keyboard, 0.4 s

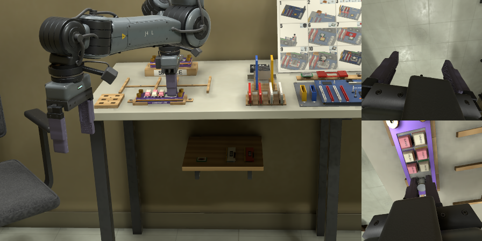R -55 582 1836, 0 100 0, 10 0 100, 18. L -237 447 1134, 0 100 0, 37 0 93, 94. Base. Camera 616, -2 35 94, 100 5 0

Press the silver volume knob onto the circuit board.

R> a3 r5 s1 x7
